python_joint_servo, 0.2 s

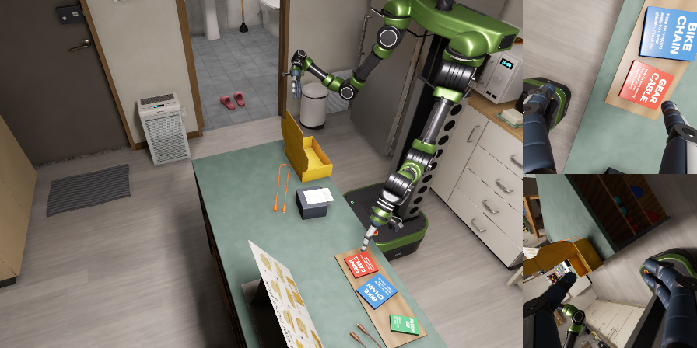R joints 49 19 97 92 -109 123, 490 -409 1010, 28 64 -71, -47 -55 -69, 96, tips 0 -57 146, 12 56 147, -12 56 147. L joints 35 26 93 6 -78 158, 560 563 945, -4 16 -99, 96 27 0, 126, tips 0 82 142, 12 -81 143, -12 -80 143. Torso joints 613. Base. Camera 1228 1186 2064, -23 -69 -69, -94 33 -2
right.servo_j([0.856, 0.325, 1.689, 1.603, -1.896, 2.151])
right.gripper.move(0.096)
right.move_thumb(0.000, -0.057, 0.146)
right.move_index(0.012, 0.056, 0.147)
right.move_middle(-0.012, 0.056, 0.147)
left.servo_j([0.612, 0.446, 1.616, 0.106, -1.358, 2.760])
left.gripper.move(0.126)
left.move_thumb(0.000, 0.082, 0.142)
left.move_index(0.012, -0.081, 0.143)
left.move_middle(-0.012, -0.080, 0.143)
torso.move(0.613)
base.move(0.000, 0.000, 0.000)

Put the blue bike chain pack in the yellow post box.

right.servo_j([0.854, 0.324, 1.692, 1.601, -1.894, 2.152])
right.move_thumb(0.000, -0.057, 0.145)
left.servo_j([0.613, 0.449, 1.611, 0.107, -1.357, 2.759])
left.move_thumb(0.000, 0.082, 0.141)
left.move_middle(-0.012, -0.081, 0.143)
base.move(0.019, 0.043, -0.005)
